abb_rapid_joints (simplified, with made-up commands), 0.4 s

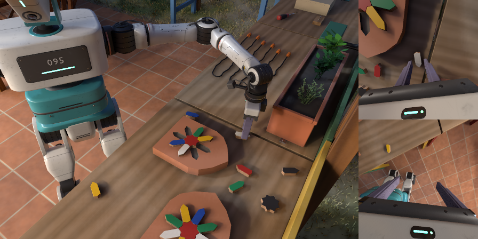R joints 158 49 -117 107 -42 105 -126, 320 -240 1155, 0 0 -100, 0 -100 0, 128. L joints 96 80 -98 77 -89 87 -131, 419 580 857, 0 0 -100, -79 61 0, 40. Torso joints 300. Base. Camera 984 56 1620, -66 29 -70, 39 92 1
T_ROB_R: MoveAbsJ [157.8,49.0,-116.6,106.8,-42.4,105.0,-126.1], v10, fine, tool0;
T_ROB_R: g_MoveTo 128.0;
T_ROB_L: MoveAbsJ [95.7,80.4,-98.5,77.5,-88.5,87.4,-130.6], v10, fine, tool0;
T_ROB_L: g_MoveTo 40.1;
Set_torso [299.6];
Set_base [0.0,0.0,0.0];

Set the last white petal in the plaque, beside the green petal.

T_ROB_L: MoveAbsJ [93.9,80.3,-99.0,77.2,-88.3,85.0,-130.7], v40, fine, tool0;
T_ROB_L: g_MoveTo 14.1;
Set_base [-0.3,0.0,0.0];
